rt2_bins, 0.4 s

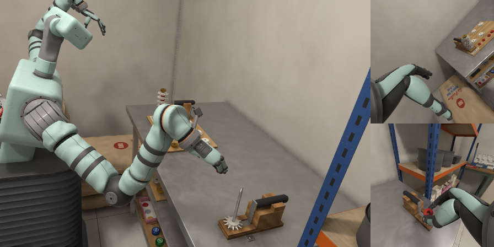R 560 -543 185, 59 17 -79, 26 -96 -1, 8, tips 13 25 104, 13 53 106, 6 38 54. L 330 453 374, 0 0 -100, -100 0 0, 81, tips 13 10 103, 18 -89 104, 3 -89 105. Base. Camera 175 -1086 619, 39 82 -43, 92 -38 11

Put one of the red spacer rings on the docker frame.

0 127 78 131 128 129 126 255 128 128 128 128 128 128 128 128 128 128 128 128 128 128 128 0 128 128 128 128 128 128 128 128 128 128 128 128
